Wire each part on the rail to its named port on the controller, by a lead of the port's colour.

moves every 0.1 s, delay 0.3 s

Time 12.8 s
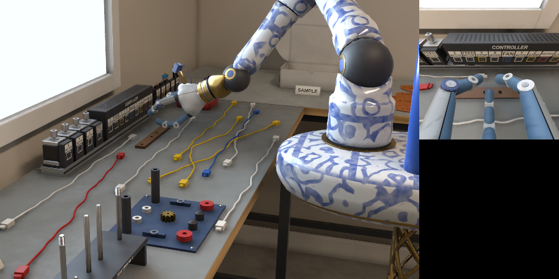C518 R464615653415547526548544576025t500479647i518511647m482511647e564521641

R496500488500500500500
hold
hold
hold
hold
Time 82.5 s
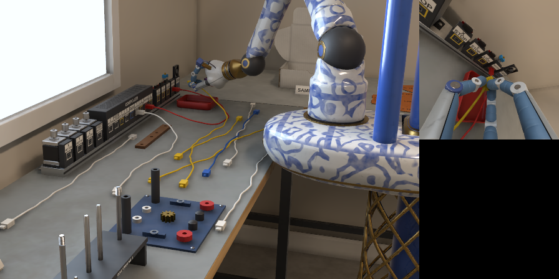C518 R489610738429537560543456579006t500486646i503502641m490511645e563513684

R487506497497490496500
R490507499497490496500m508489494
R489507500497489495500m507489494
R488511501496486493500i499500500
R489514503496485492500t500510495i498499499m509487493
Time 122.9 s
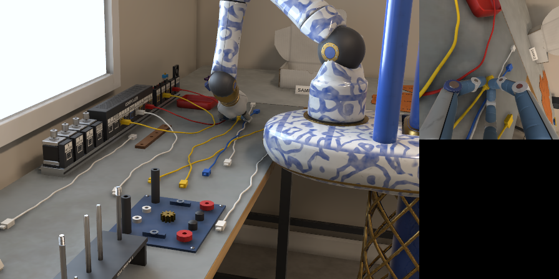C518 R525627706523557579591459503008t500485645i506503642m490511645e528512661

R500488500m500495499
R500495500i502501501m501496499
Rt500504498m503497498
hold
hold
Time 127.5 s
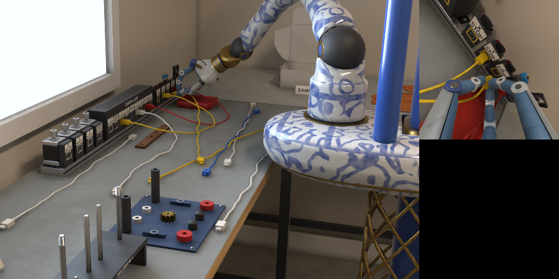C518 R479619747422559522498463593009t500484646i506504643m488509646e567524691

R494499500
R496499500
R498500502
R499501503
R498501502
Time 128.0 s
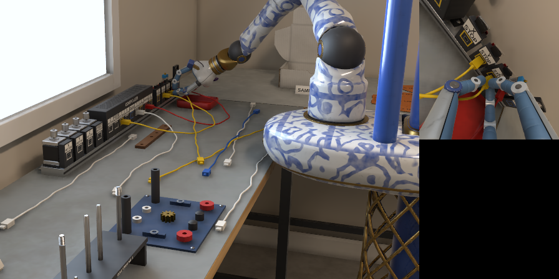C518 R476619748419555523500462592009t500484646i506504643m488509646e569528694

R497500501t499507497i499499499m507494496
R497501501496500501500t499509496i497498498m509493495
R497502502494500502500t499510495i496497497m510492494
R497501502499500500500t499511495i495497497m511491493
R497499500504500499500t499511495i495497497m512489493
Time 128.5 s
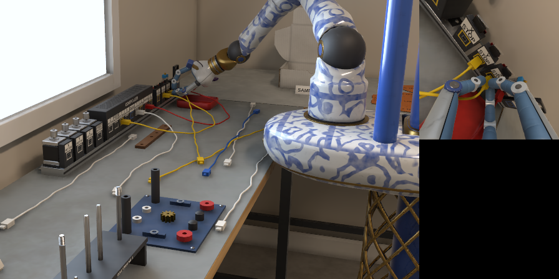C518 R475619749419555522500462593009t500485646i506503643m489509646e568528694

R497499499505500499500t499511495i496498497m512488492
hold
hold
hold
R498501500499500507500t499513494i495498497m514486490
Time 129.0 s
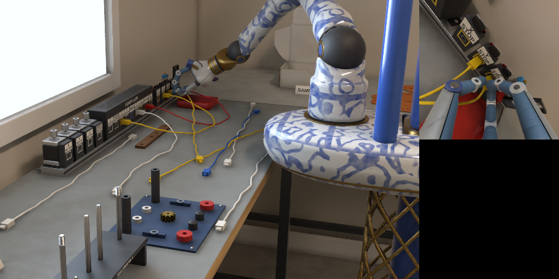C518 R475619749419555523500462592005t500486645i502501640m490511645e568528694

R499501499498500515500e522525513
R500502499497499519500i495497497
R500502500496499518500t499513493
R499503500493499513500
R498504501491500508500i494497496m515486490
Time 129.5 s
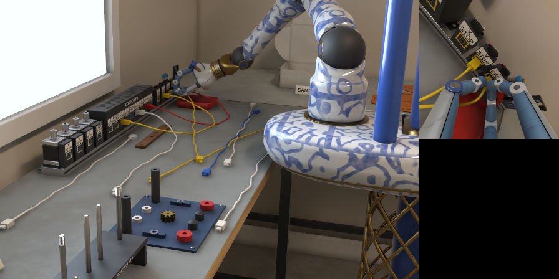C518 R475619749413544522505464593004t500486645i502501640m491511645e572533696

R498500501495500503500
R497496499502500500500
R496499498510500498500
R496503498514500497500e505503501
R496501499e503503501
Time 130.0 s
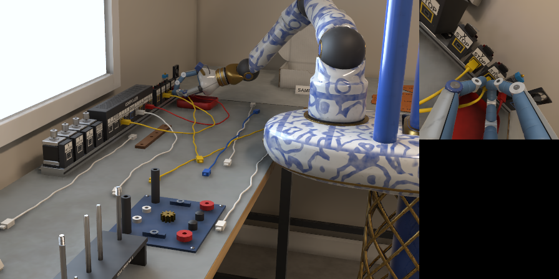C518 R475619749407532519510472596004t500486645i501501640m491511645e576541699

R496497500500499500500
R496499501493499502500
R497503501490500503500
R497502500495500501500
R496499500501500500500
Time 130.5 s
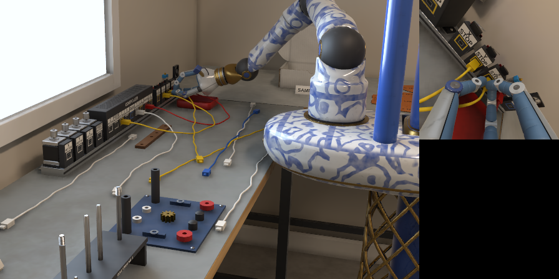C518 R475619749408533522509463592004t500487645i501501640m491511645e578541699

R496498499
hold
R497499500
R497499500501499500500
hold
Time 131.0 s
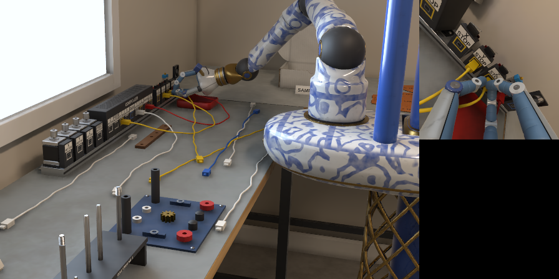C518 R475619749408532520509467594004t500487645i501501640m492511645e577541699

hold
R497502501492500503500
R496504502487500504500
R496502501
R495499500500500500500
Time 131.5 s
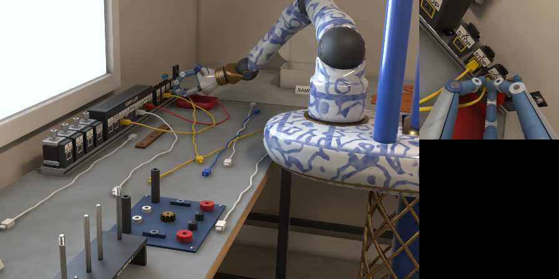C518 R475619749407532520509468594004t500487645i501501640m492511645e577541699

R495499499506500499500
R495501498509500498500e505503501
R495503498511500497500
R495503498510500497500
R495500499504499499500
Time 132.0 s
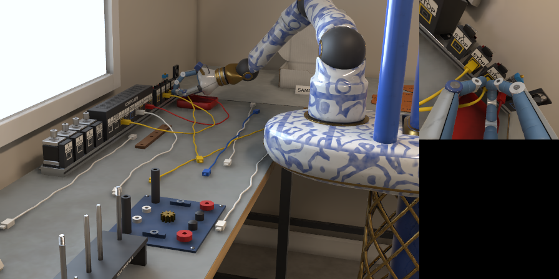C518 R475619749407532519510472596004t500486645i502501640m492511645e576542699

R495497500498499501500
R496498500494500502500
R496500500493500502500
hold
hold
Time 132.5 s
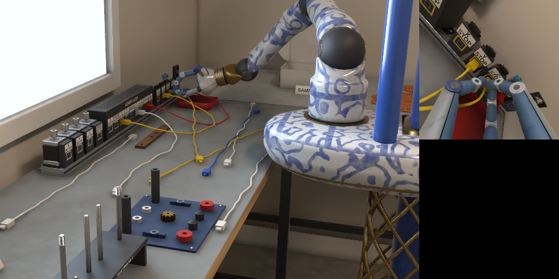C518 R475619749408532521509467594004t500487645i502501640m492511645e578542699

hold
R496504501494500502500
R495507502489500503500
R495503501
R494498500500499500500
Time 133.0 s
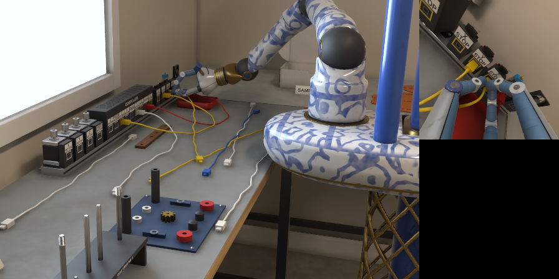C518 R475619749407532519510471595004t500487645i502501640m492512645e577542699

R494499499506499498500
R494502499510500498500
R495504498511500497500
R495504498510500497500
R495500499504500499500
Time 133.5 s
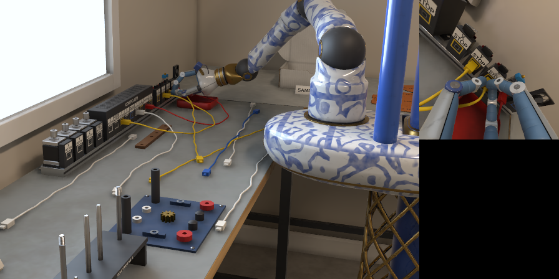C518 R474620749407532518509474596004t500486645i503501640m493512645e576543700

R495497500498499500500
R496498500495499501500
R496501500494500502500
R497502500495500502500
R496501500
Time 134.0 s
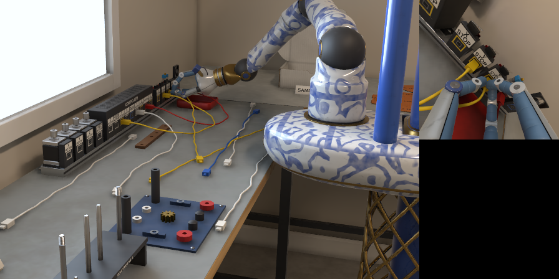C518 R474620749408533520509466594004t500487645i502501640m492512645e577542699

hold
hold
R495503500e500505501
R494504500
R493501500
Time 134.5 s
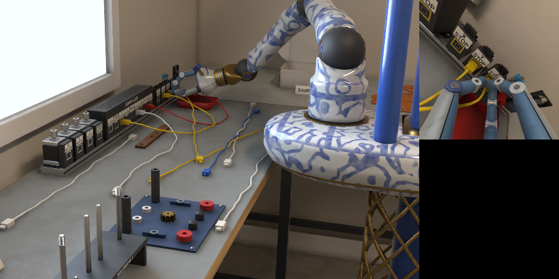C518 R474620749407532519510472595004t500487645i502501640m493512645e576543700

R493499500
R494501500
R495504500
R495503501
R495501501500499499500
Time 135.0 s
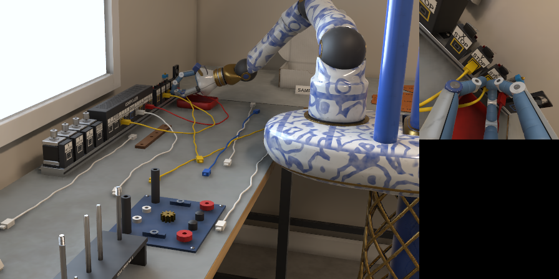C518 R474620749407532519510472595004t500487645i502501640m493512645e577543700

R496500500498499494500
R499499499497500488500
R500499498496500484500
R501499498496500484500
R501499499497500490500
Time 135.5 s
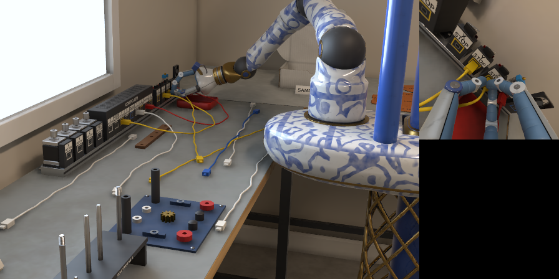C518 R474620749410540518507473596004t500487645i503501641m493512645e574539698

hold
hold
hold
R500500499t500511495i494497496m512489492
R499500499t500504498i502502501m504494497
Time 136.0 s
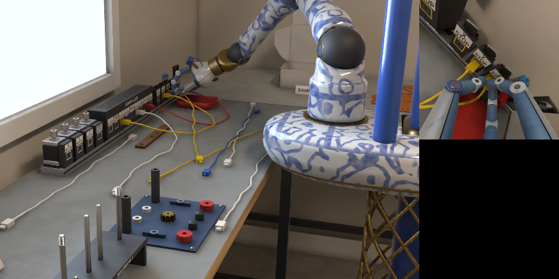C518 R474620749416552516504476597005t500487645i504501641m493512645e567531695

R499499499t500496501i511507505m494499501
Rt500493501i514509505m491501501
R501500499500500499500t500492501i513508504m490501502
R502500499i507504502m491499502
R503499499t500498500m494497501
R505497499m498497500
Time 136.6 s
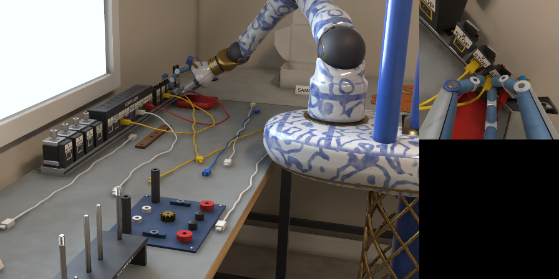C518 R474619749417553516504476597019t500482646i514508645m487513646e566531695

R509493498t500501500
R512490495500499500500
R514487490500497500500m501500500e513487496
R513488486500495501500e513488496
R509492490500495501500
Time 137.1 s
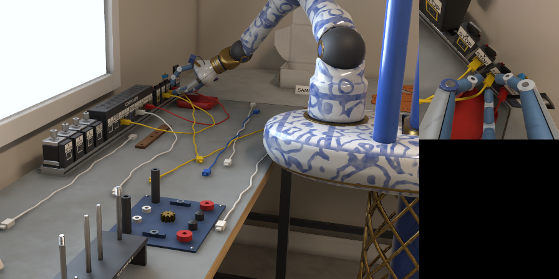C518 R477617747417553516503476597027t500479646i518510647m481511647e569527693

hold
hold
hold
hold
Re490495496
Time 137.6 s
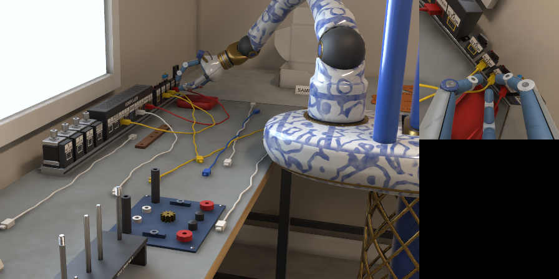C518 R481614744416553511498476597026t500479646i518510647m482511647e572524692

Re479492492
Re473491490
Re472493489
Re473494489
Re476496490
R499499500
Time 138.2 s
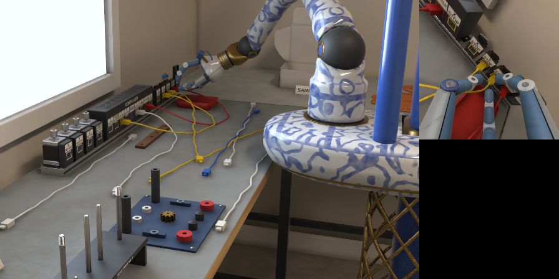C518 R481614743416553511498476597026t500479646i518510647m482511647e562521689

hold
hold
hold
R503498486501493501500
R506497471502486502500
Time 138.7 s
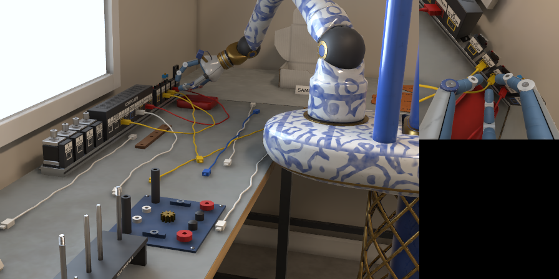C518 R481614743416553511498476597026t500479646i518510647m482511647e556520687

R507497463502482502500
R506498462502481502500
R505498461502480503500
R505498461501479503500
R504498461501479503500
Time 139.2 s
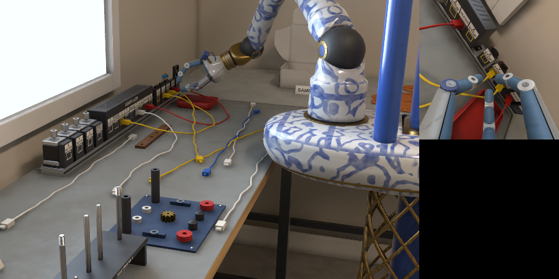C518 R483613732414551496480474594026t500479646i518510647m482511647e557518686

R504498461501479502500
R504498460501479502500
R505499460501479501500
R504500460501480501500
R504500460502479501500
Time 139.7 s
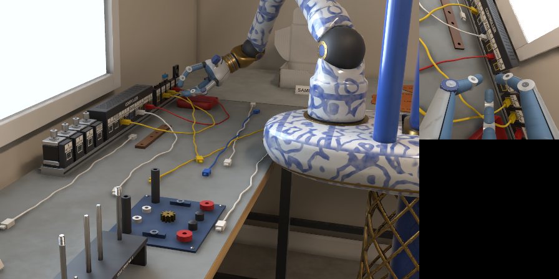C518 R485611711418547468450469581026t500479646i518510647m482511647e556517685

R504500460502479501500e493499496
R504500460501479501500
R504500461501480501500
R503500461502480501500
R503500460502480501500
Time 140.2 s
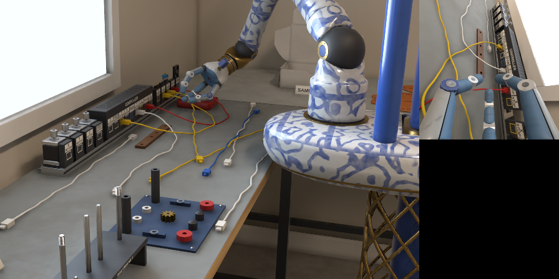C518 R487611691431547444428466560026t500479646i518510647m482511647e553516683

R504500460501480501500
R504501459501480501500
R503503458502480501500e486498490
R503505455503480501500e485498488
R504507454503480501500e483498486
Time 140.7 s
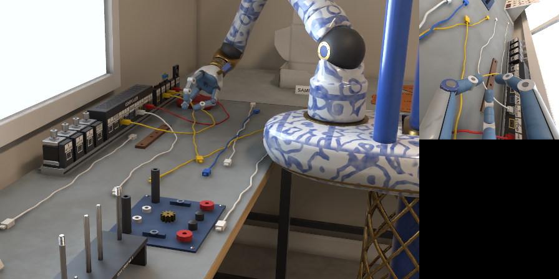C518 R489611670454548425412463531026t500479646i518510647m482511647e547515679

R505509452503480500500e481498484
R505510452504480501500e480498483
R505510452504480501500e480498481
R504510454504480501500e479500480
R503512461504481502500
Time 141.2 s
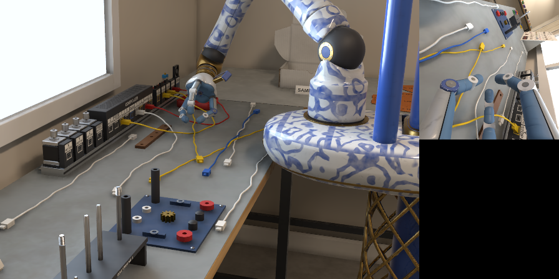C518 R491614646481551416408461497026t500479646i518510647m482511647e538514672

R503514470503483502500
R502513481502487501500
R501510491502492501500
R500505497501496501500
hold
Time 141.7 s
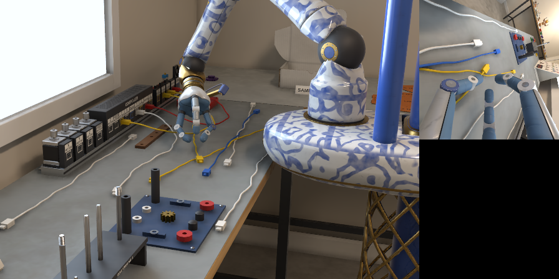C518 R494622624511556418417459461026t500479646i518510647m482511647e526516663

hold
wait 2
R502501495
R503503489
R505505483500501500500
R505507481
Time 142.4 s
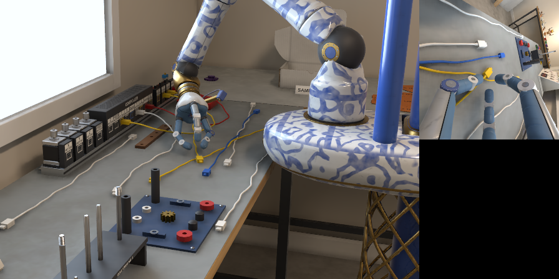C518 R494624623515558420420459456026t500479646i518510647m482511647e524517662

R504509485
R502511492
R500510497
R500507499e499506504
hold
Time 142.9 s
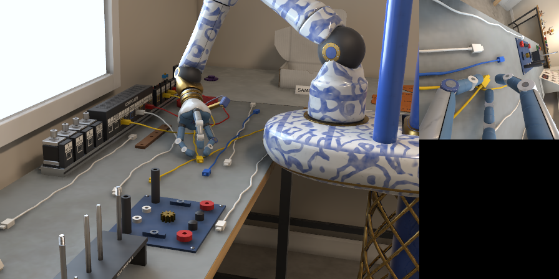C518 R496627615514557419420459457026t500479646i518510647m482511647e522518661

Rm496498501
R499504499t500496502
Rm495497501
Rt500499502i498499500m498496501
R499505498t500502502i496498500m501496501
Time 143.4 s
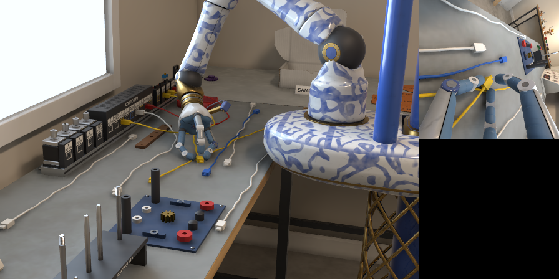C518 R496629614514557419419459457023t500482645i518510647m485512646e522519661

R499506498t500498501i498499499m499497500
Rt500501499i493496497m503494498
R500505499t500504498i490494495m507491496
Rt500506498i489494495m508490496
Rt500505499i493496497
R499501499
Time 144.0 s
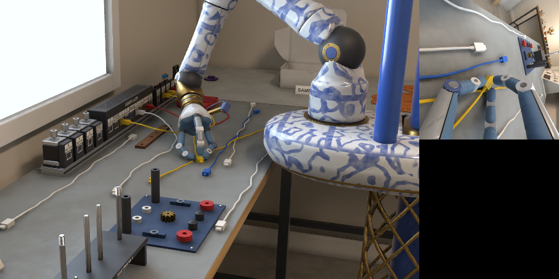C518 R496629614514557419419459457015t500486644i513507645m488512645e522520661

R499497499
R499489499m507490496
R500480500i501501501m505491497
R500477500t500502499i504502503m501494499
R500480500t500501499i506503503m499495499
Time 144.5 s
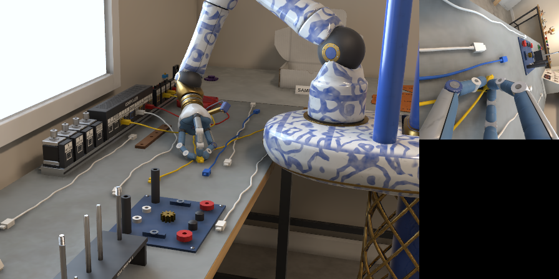C518 R496629614514557419419459457007t500486645i504503641m490511645e522520661

R500488500
R500495500m500496499
Rt500503499m502497499
Ri499500500m503497499
Ri499500500
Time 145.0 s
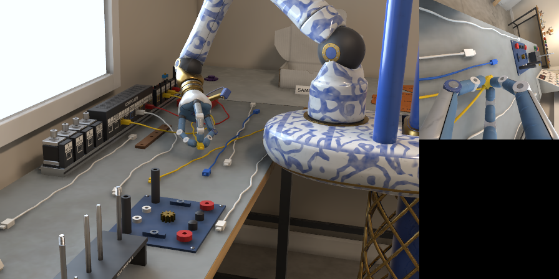C518 R496620614514558420420459457013t500484646i510505644m488510646e526512658

hold
Rm503497498
R500500501t500505498i499499499m504497497
R499498504500503500500i498499499m505496497
R497497508499507500500t500505498
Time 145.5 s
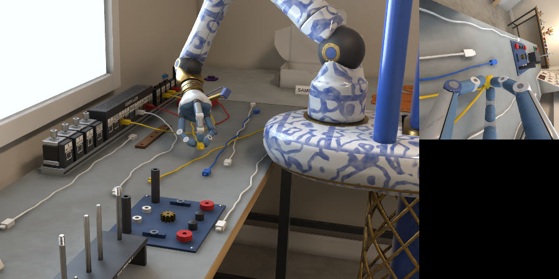C518 R496620614514557419420459457012t500484646i509506644m488510646e526512658

R495494515498511499500t500505498i498499499e512498513
R494493521498515499500
R493491524497518500500
R493491524497519500500
R492491525497520500500
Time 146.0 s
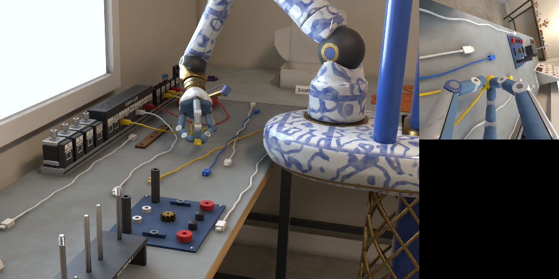C518 R494618618505556417415459467010t500485646i507504643m490511645e528512661

R492491525497520500500
R492491525497520501500
R492492525497520501500
R492495524498519500500
R492497524499519500500e516496508
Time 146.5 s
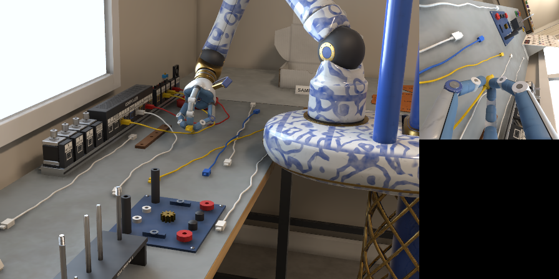C518 R489613631476552418409458501010t500485646i507504643m490511645e538509667

R492498524500520500500e516496508
R492499524500520500500
R492500524500520500500
R492500524500520500500
R492500524500520499500
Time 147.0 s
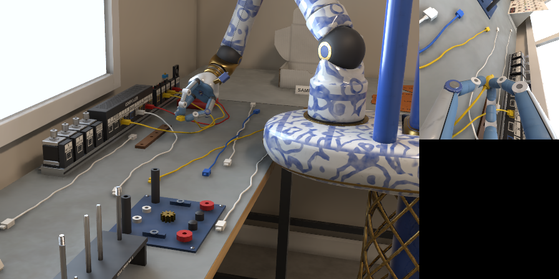C518 R484611646446550432416458536010t500485646i507504643m490511645e547506671

R492500524500520499500
R491500523500520500500
R491499524500520500500
R491500525500520499500t500505498i499499500m504494498
R489500528500520499500m503494498
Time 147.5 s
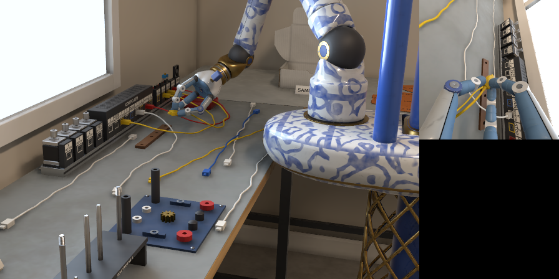C518 R479611659426550455434459563010t500485646i507504643m490511645e552504672

R487501532501519499500t500506497i498499499m505493497
R486502537501520498500t500507497i497498498m506492496
R485503538501520497500t500509496i496498497m508492495
R484503537500520496500t500510495i495497497m509491494
R483506530500520496500t500511495i495497497m510489493
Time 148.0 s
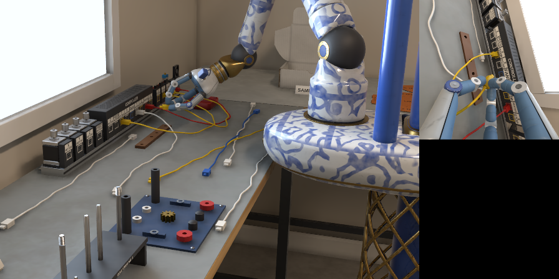C518 R474612673417552480456460580008t500485646i506503643m490511645e553503672

R484509522500520497500m511488492
R485512512500519497500
R487512505500517497500
R490510501500513498500
R494506500501509499500
